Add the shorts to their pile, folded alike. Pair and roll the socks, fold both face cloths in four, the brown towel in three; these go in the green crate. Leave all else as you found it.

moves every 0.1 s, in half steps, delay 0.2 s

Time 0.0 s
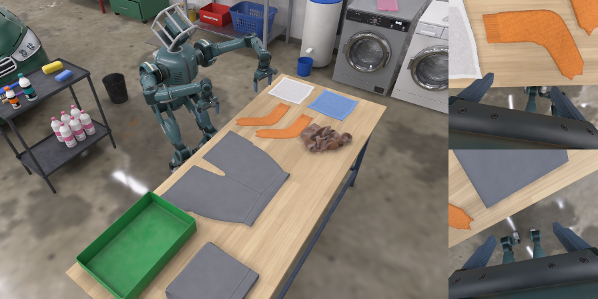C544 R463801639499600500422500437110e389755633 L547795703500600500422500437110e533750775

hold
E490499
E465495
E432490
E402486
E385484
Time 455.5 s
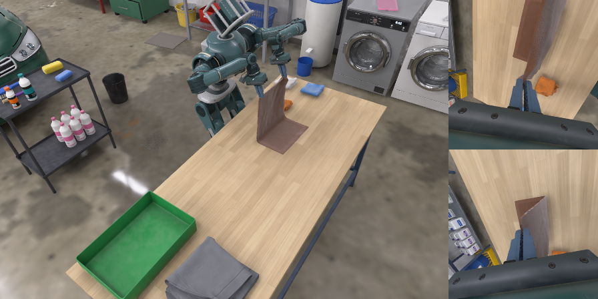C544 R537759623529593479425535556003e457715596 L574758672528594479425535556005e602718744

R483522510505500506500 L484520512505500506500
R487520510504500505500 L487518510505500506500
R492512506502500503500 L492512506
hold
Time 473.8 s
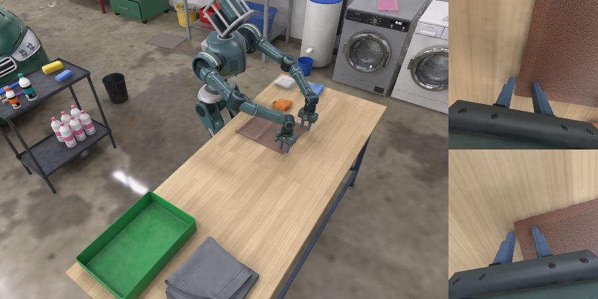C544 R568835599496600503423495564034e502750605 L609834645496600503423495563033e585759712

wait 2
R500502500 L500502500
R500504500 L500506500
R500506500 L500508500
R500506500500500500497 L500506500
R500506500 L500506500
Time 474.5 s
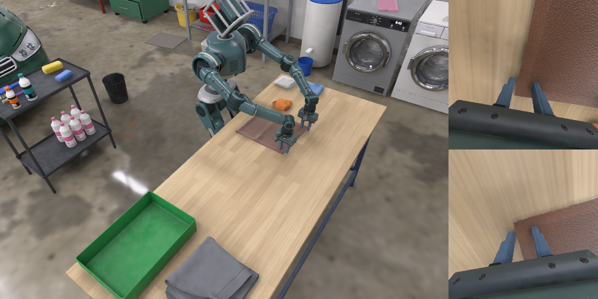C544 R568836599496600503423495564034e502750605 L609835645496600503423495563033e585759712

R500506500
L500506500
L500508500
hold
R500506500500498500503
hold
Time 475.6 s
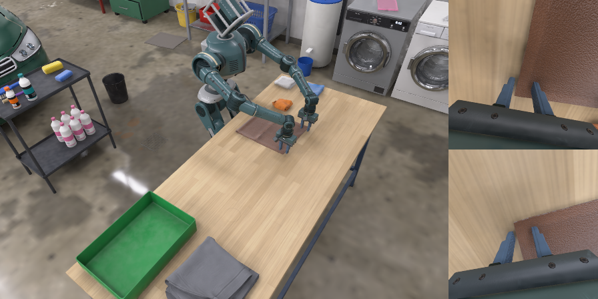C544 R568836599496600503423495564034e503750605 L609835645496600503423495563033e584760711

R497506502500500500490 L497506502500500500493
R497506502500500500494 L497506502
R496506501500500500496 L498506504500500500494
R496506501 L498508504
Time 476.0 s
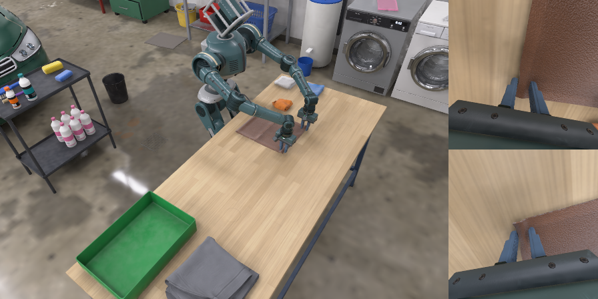C544 R568836600496600503423494564021e502750605 L608835646496600503423495563023e585760712

R494506502500500500491 L498506504500500500494
R494506502 L496506505
R496506501500500500494 L498508504502500499494
R497506500500500500494 L500508503502500499494
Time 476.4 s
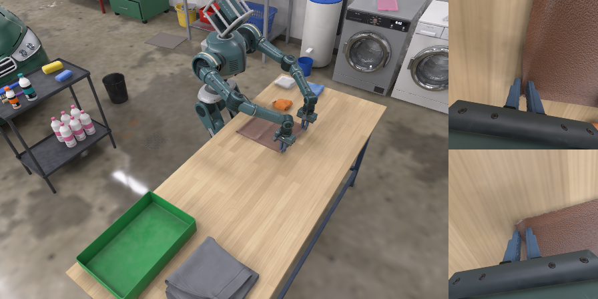C544 R567836601496600504423494563011e501750605 L607835646496600503423495564012e586760713

hold
L501506502
hold
R499508498498500501490 L503508500500500500490
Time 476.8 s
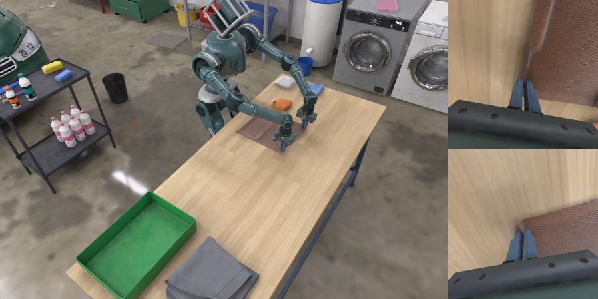C544 R567836601496600504423494563005e501750604 L607835647496600503423495564006e587760714

hold
R500506497 L501506502
R500506497500500500500
L501508502
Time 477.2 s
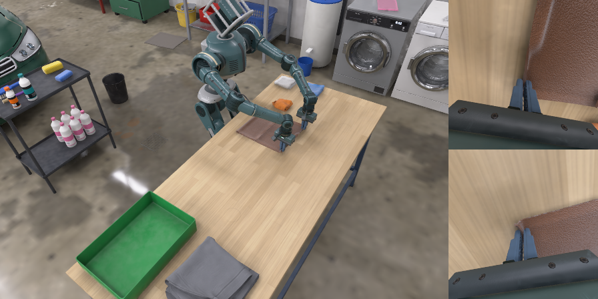C544 R567836601496600503423495564005e501750604 L607835647496600503423495564004e587760714

R499508498
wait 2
R497498500499500498500 L500498503499500498500
R497488502498500497500 L498490504498500497500
R495478504496500495500 L496480505498500497500
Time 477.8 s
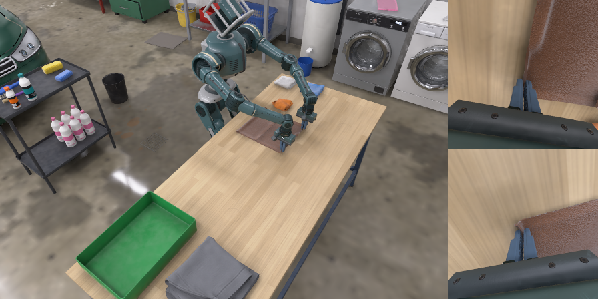C544 R567836601496600503423495564005e501750604 L607835647496600503423495564004e587760714

R494472505495500496500 L495472506496500495500
R490468507494500495500 L492468506495500494500
R489466508494500492500 L490466507494500492500
R486462511492500489500 L487462510493500490500
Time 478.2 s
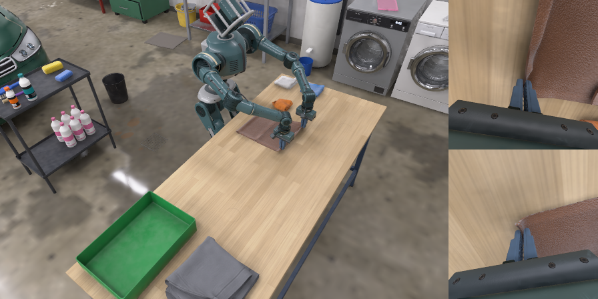C544 R566832602499600501423499564004e497746602 L606831648499600500423499564004e591757718

R484460512492500489500 L485460514493500488500
R482458513492500489500 L484458515490500487500
R481460514490500487500 L482460516490500487500e522466533
R482464516490500487500 L482464516492500489500
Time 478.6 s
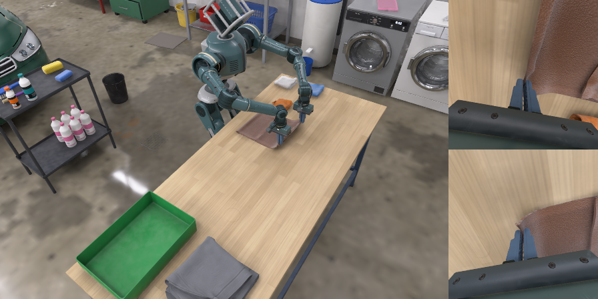C544 R563824604506600495423508563004e490740598 L603823650506600495423508563004e597752726

R484468515490500487500 L482466516492500489500
R484472512492500489500 L485472514490500487500
R484476512492500489500 L484476512490498487500
R486480511492500489500 L486478511492500489500
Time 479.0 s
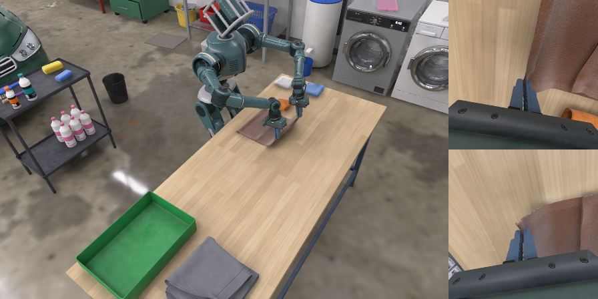C544 R559816607516598488424520562004e482735595 L599815653515598488424519563004e601746732

R487482510493500490500 L487482510493500490500
R489484508494500492500 L490486510496500491500
R490488507494500492500e486490498 L492488509497500492500
R494494505 L494492505496500495500
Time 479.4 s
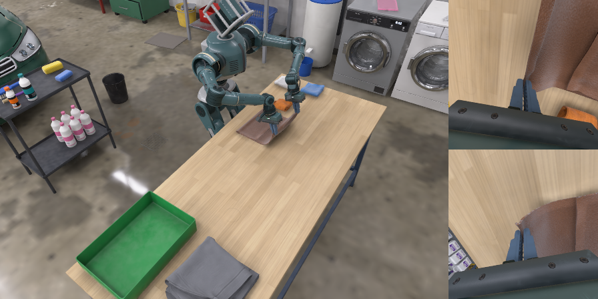C544 R556811610524595482427530561004e476732594 L596810655524595482426530561004e603743736

hold
R500500500
hold
hold
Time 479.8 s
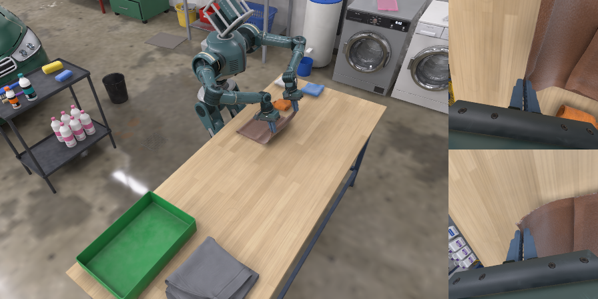C544 R554809611527594480428534560004e474731594 L595808656527594480428534560004e603742738

B493500500
B479501500
R498498501499500498500 B463502500
B453502499
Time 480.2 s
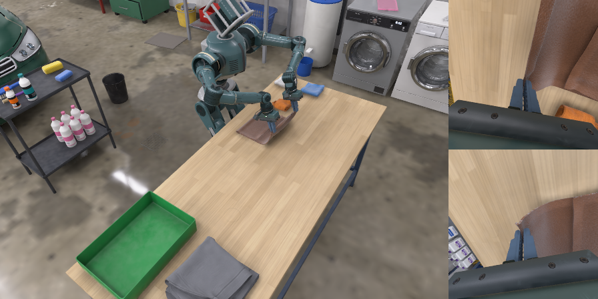C544 R553810611527594480427533560004e474731594 L594809657527594480427533560004e602742738

B451502499
B457501499
B471501500
B487500500
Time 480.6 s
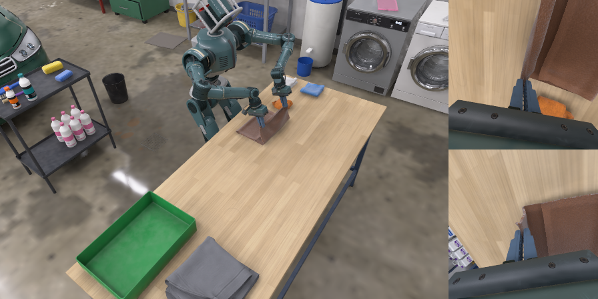C544 R536809625528594479428534560004e456731609 L576808671527594479428534560004e585742752

hold
hold
L502500499
hold
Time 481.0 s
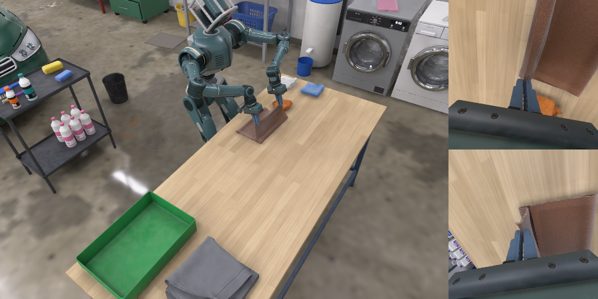C544 R533809627527594480428534560004e453731611 L574808673527594480428534560004e582742754

hold
hold
hold
hold
hold
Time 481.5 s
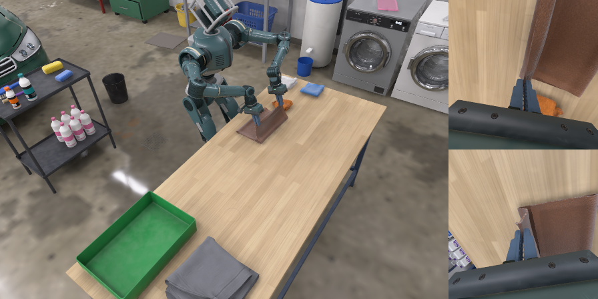C544 R534809627527594480428534560004e453731610 L574808673527594480428534560004e582742754

R495502504499500496500 L495502504498500497500
R489504508500498493500 L489504508495500494500
R486506511500496490500 L486506511493500490500
R484506512499498488500 L487506512493500490500
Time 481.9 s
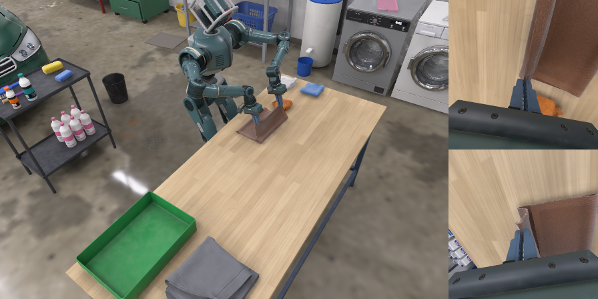C544 R533810628530593480428536560004e451732610 L573809674529593478428536560004e582742755

R482510513499498488500 L485508514493500488500
R482510513500496487500 L482508513492500486500
R481510514499496486500 L479510516490500487500
R479512516498496484500 L479512516490500487500
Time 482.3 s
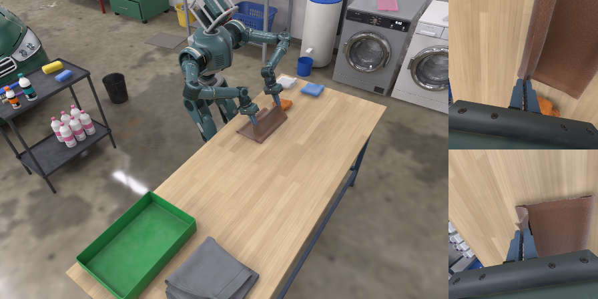C544 R529811631537591480430542558004e447733609 L570810676536589474432545558004e583743756

R479514516498496484500 L480514517489500486500
R479514516500496483500 L480514517489500486500
R479516516501496484500 L480516517490500487500
R479518518499496486500 L479518516493500488500
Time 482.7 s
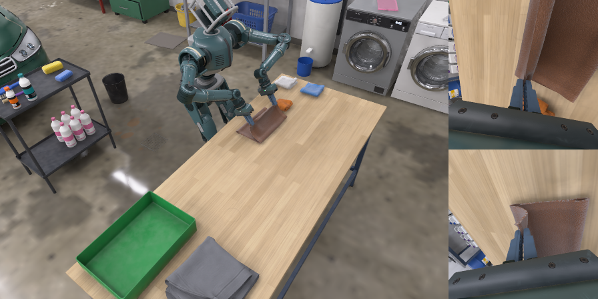C544 R525814634548585481434550556004e439737609 L565813679545583467437556554004e583746756

R480518517498496487500 L481518514494500489500
R481520514498496487500 L481520514494500492500e497512492
R483518510499496488500 L484518515494500492500e497510492
R485516514500496490500e475526506 L487516512497500492500e495516494
